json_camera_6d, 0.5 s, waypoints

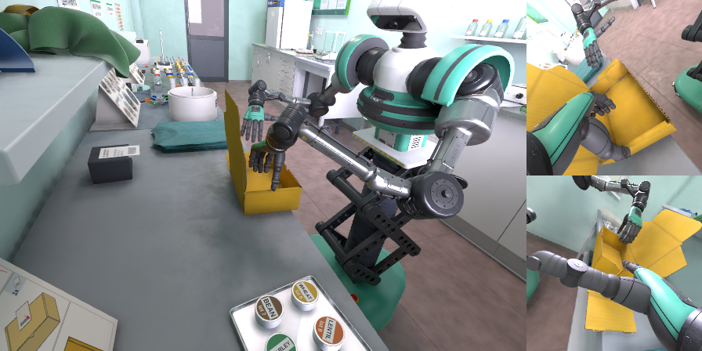R -22 -136 1028, -5 95 29, -3 29 -96, 96, tips 122 1 32, 26 142 100, 4 153 102, -18 145 97, -39 122 87. L 15 4 732, -14 87 48, 27 50 -82, 78, tips 15 -1 124, 21 -93 125, 4 -94 125, -12 -94 122, -28 -93 108. Base. Camera 1244, 7 -86 -50
{"right": {"position": [-0.022, -0.136, 1.028], "rotation": [0.998, 0.058, -0.009, -0.026, 0.292, -0.956], "gripper": 0.096, "thumb": [0.122, 0.001, 0.032], "index": [0.026, 0.142, 0.100], "middle": [0.004, 0.153, 0.102], "ring": [-0.018, 0.145, 0.097], "little": [-0.039, 0.122, 0.087]}, "left": {"position": [0.015, 0.004, 0.732], "rotation": [0.954, -0.014, 0.300, 0.267, 0.499, -0.825], "gripper": 0.078, "thumb": [0.015, -0.001, 0.124], "index": [0.021, -0.093, 0.125], "middle": [0.004, -0.094, 0.125], "ring": [-0.012, -0.094, 0.122], "little": [-0.028, -0.093, 0.108]}, "base": [0.000, 0.000, 0.000]}

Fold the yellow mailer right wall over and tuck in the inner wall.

{"right": {"position": [0.031, -0.142, 1.122], "rotation": [0.945, 0.187, -0.269, -0.311, 0.254, -0.916], "gripper": 0.096, "thumb": [0.122, 0.001, 0.031], "index": [0.026, 0.142, 0.098], "middle": [0.004, 0.153, 0.102], "ring": [-0.018, 0.145, 0.097], "little": [-0.039, 0.123, 0.085]}, "left": {"position": [0.002, 0.016, 0.791], "rotation": [0.960, -0.064, 0.272, 0.267, 0.498, -0.825], "gripper": 0.078, "thumb": [0.015, -0.001, 0.124], "index": [0.021, -0.093, 0.125], "middle": [0.004, -0.094, 0.125], "ring": [-0.012, -0.094, 0.122], "little": [-0.027, -0.094, 0.107]}, "base": [0.000, 0.000, 0.000]}
